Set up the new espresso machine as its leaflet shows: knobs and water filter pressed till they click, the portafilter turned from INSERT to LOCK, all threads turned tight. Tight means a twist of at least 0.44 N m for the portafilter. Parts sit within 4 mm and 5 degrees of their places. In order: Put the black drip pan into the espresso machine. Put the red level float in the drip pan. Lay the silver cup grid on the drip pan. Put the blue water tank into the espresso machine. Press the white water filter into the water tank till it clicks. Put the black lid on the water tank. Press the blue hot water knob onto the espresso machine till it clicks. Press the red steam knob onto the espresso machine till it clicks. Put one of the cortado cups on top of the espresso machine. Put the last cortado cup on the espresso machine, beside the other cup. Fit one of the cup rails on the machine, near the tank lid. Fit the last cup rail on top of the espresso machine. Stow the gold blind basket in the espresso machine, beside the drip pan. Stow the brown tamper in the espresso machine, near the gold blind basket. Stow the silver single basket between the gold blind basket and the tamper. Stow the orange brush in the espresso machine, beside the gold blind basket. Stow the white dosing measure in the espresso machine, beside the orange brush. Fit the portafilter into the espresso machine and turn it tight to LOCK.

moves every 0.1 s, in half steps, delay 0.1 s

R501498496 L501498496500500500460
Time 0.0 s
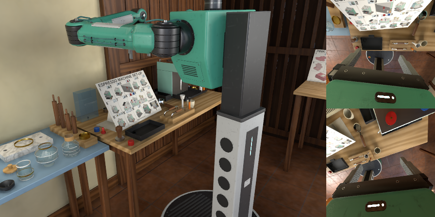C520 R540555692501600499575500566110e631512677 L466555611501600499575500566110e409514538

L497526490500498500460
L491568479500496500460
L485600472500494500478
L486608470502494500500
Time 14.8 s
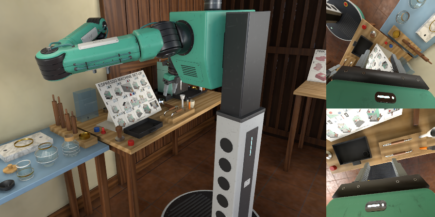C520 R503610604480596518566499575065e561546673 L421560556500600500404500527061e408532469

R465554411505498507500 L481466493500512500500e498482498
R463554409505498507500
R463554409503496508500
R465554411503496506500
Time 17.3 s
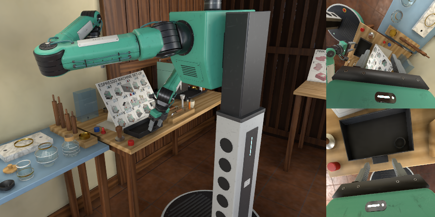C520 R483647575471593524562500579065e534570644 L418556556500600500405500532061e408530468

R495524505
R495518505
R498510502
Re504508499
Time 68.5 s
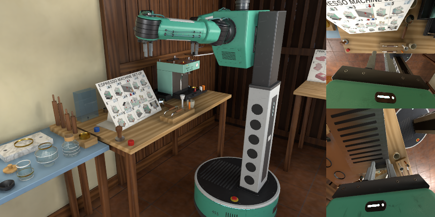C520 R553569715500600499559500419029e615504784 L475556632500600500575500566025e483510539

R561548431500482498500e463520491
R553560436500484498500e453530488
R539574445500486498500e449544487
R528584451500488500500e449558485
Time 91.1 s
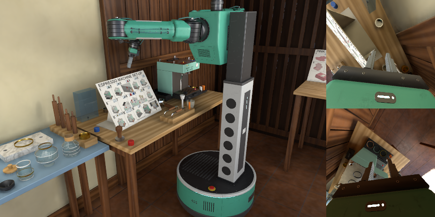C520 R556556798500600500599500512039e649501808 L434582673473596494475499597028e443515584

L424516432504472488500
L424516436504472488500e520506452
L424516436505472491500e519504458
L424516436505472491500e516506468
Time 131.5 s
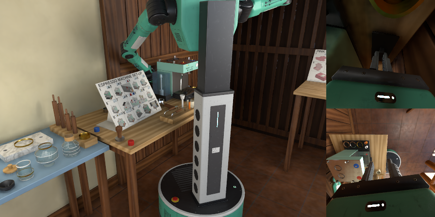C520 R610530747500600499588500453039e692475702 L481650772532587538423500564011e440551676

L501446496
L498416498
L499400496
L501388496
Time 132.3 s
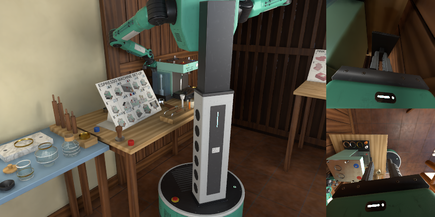C520 R610530747500600499588500453039e692475702 L480612771532587539423500564011e421528674

L501382496
L501382496
L500380498
L500382498500500500500
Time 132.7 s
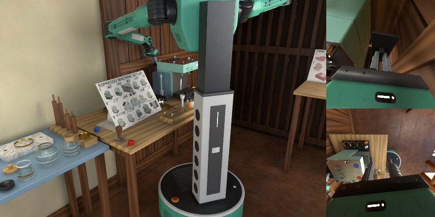C520 R610530747500600499588500453039e692475702 L481590771532587539423500564011e416519673

L501386496500496500500
L499404490500480500500
L496424481500462500500
L497448459500446500500
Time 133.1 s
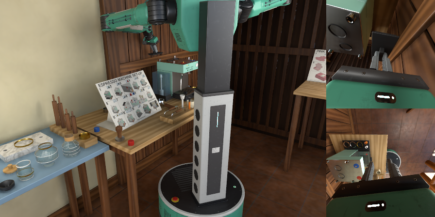C520 R610530747500600499588500453039e692475702 L480569770528587541417500556011e412509672

L494464437500436500500
L494474423500430498500e486484482
L495472417500428498500
L497472413500428500500
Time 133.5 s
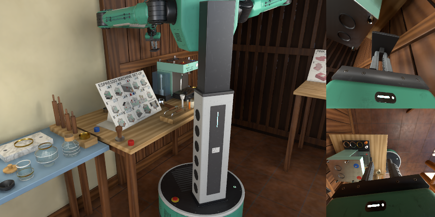C520 R610530747500600499588500453039e692475702 L479561758507586550401500513011e408504667

L497478411500428500500
L501494411498428500500e514504520
L507514412498430500500
L519544418498434502500
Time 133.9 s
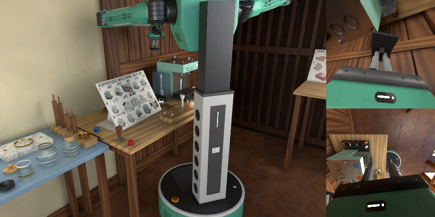C520 R610530747500600499588500453039e692475702 L480558740481586547408501462011e408503667

L526572427498440502500
L531594444498450500500
L533602460498464500500
L532602474498476500500e543566524
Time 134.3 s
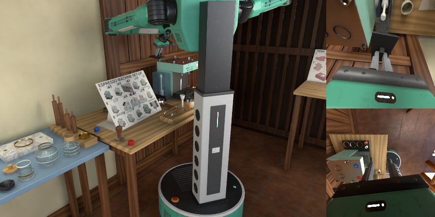C520 R610530747500600499588500453039e692476702 L485573727464587535430500429011e416514675

L529594481500484500500e540556517
L520576488
L511556493500496498500
L502530496
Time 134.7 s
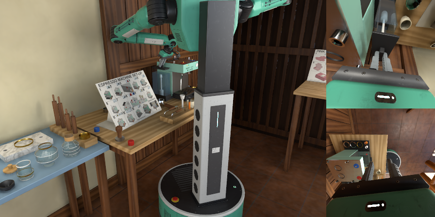C520 R610530747500600499588500453039e692475702 L491591724461587531437499422011e424527679

hold
hold
hold
L498498500504500501500
L496500499508500499500
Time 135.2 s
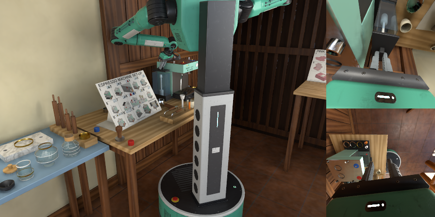C520 R610530747500600499588500453039e692475702 L491594724461587531437500422011e425529678

L496502499510502497500
L496500498510502497500
L494500497510502497500
L494502499510502497500
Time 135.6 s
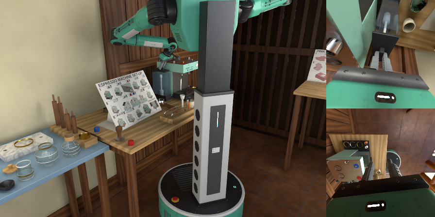C520 R610530747500600499588500453039e692475702 L491594724462585536437505423011e424529677

L496504499510502497500
L498506498
L498506498504500499500
L498508498
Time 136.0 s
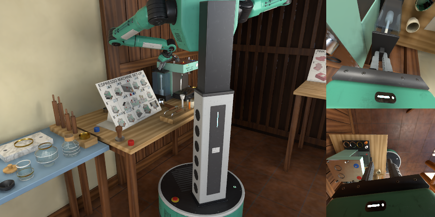C520 R610530747500600499588500453039e692475702 L490596724464583542436511424011e422531674

L498506498
hold
L501498496
L505498493
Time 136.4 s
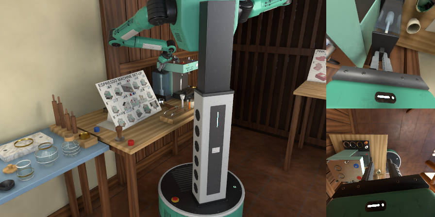C520 R610530747500600499588500453039e692475702 L490597724464583543436512424011e422531674

L505500493498500498500
L502502496495500493500
L496502498495500493500
L491502493497500496500
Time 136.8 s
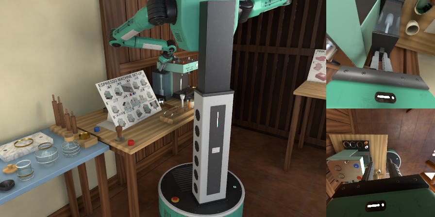C520 R610530747500600499588500453039e692475702 L491597724466584541437512424011e422531674

L491502493494500501500
L497502496489500511500e515492522
L502502500484500514500
L504504502489500511500
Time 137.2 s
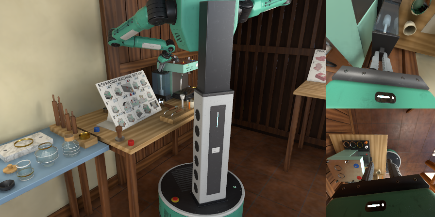C520 R610530746500600500588500453039e692475702 L490598723465586537436507423011e422531675

L502506502
L498506500
L498504498
hold
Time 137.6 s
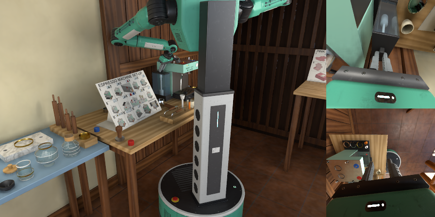C520 R610530747500600499588500453039e692475702 L490599724461586532436500423011e425531678

hold
hold
L498498498
hold
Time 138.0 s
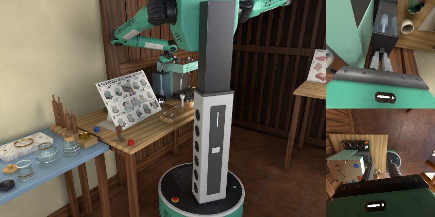C520 R610530747500600499588500453039e692475702 L490599724461586532436500423011e425531678

hold
L498498498500500500500
L498500498500500500511
hold
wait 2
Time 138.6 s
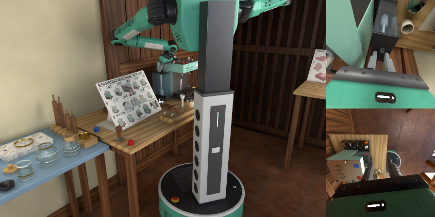C520 R610530747500600500588500453039e692475702 L490599724461586532436500423022e425531678

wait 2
L501494496
L505486493
L512474487
L518460482e508476519
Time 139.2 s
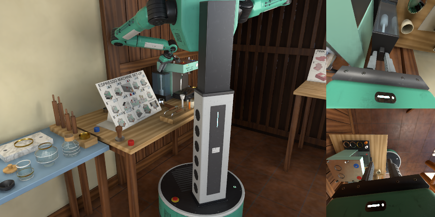C520 R610530747500600499588500453039e692475702 L491598723461586532436500423022e425530678

L519454480e508454529
L512470487
L503490494
hold
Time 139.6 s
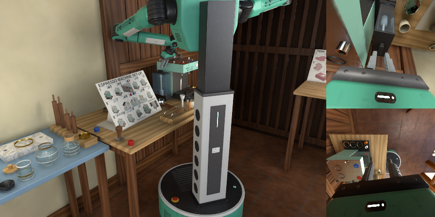C520 R610530747500600500588500453039e692475702 L494591721461586533436500423022e427524682

hold
hold
hold
hold
hold
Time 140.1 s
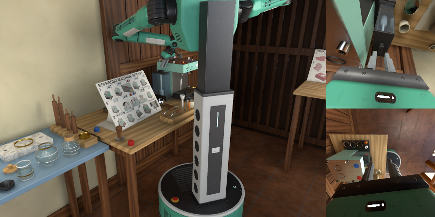C520 R610530747500600499588500453039e692475702 L494591721461586532436500423022e427524682

L457490505491500491526
L414482509484500482500
L392482494481500475500
L393490468481500475500e409460395
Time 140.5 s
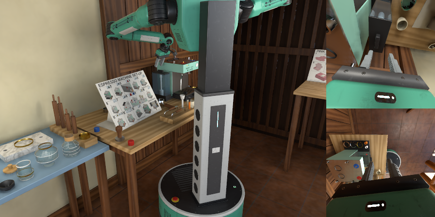C520 R610530747500600499588500453039e692475702 L481589721471593524436499423048e413519670

L400494447483500478500e418464387
L408500432484500480500e430470382
L418506419484500482500
L420510413486500484500
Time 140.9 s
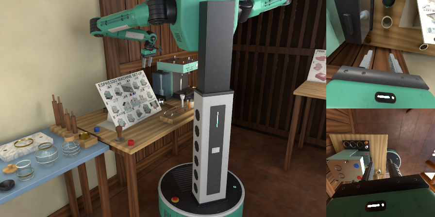C520 R610530746500600500588500453039e692475702 L463588710484598514436500423048e401514651

L427510410488500484500
L429512408488500484500
L430514404486500486500
L432512405486500486500
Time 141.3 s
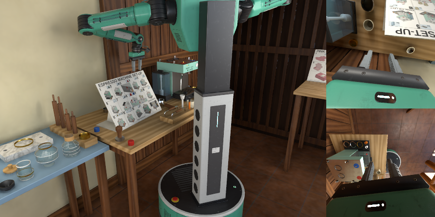C520 R609530746500600500588500453039e692475702 L446591689496600503436500423048e392507618

L433512407488498486500
L433512407488498484500
L431512406488500484500
L429512406488500486500
